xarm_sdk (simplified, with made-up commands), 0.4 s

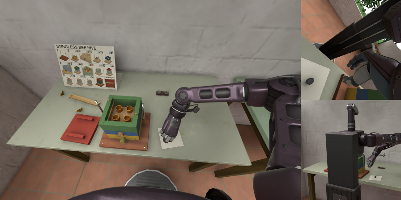R 322 -53 137, 3 29 -96, -99 13 1, 28, tips 13 19 104, 20 59 105, 5 59 105, -8 34 55, -18 33 50. Base. Camera 125 4 649, 60 5 -80, 8 -100 0
arm.set_servo_cartesian([322.3, -52.7, 137.1, 179.3, 16.9, -97.9])
arm.set_gripper_position(291)
arm.move_thumb(13.1, 19.1, 104.5)
arm.move_index(20.1, 59.2, 105.3)
arm.move_middle(5.3, 59.3, 105.4)
arm.move_ring(-8.4, 33.9, 55.3)
arm.move_little(-17.9, 32.7, 50.3)
base.move(0.0, 0.0, 0.0)

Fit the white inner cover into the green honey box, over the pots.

arm.set_servo_cartesian([354.3, -81.3, 78.3, 179.8, 14.9, -111.3])
arm.set_gripper_position(292)
arm.move_thumb(13.1, 19.2, 104.5)
arm.move_index(20.0, 59.2, 105.3)
arm.move_ring(-8.4, 33.9, 55.1)
arm.move_little(-17.2, 32.7, 49.8)
base.move(0.1, 0.2, 0.0)
